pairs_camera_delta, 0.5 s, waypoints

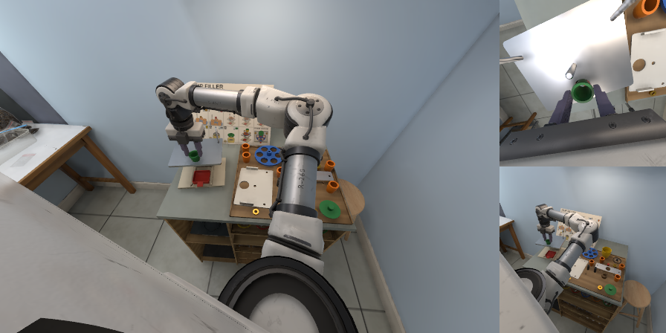R -211 -52 625, 0 67 74, 100 4 -4, 40. Base. Camera 1400, 0 -67 -74

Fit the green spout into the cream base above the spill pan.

position x=+0 y=+9 z=+10 grip=-8 | base forward=+0 left=+0 turn_left=+0.0
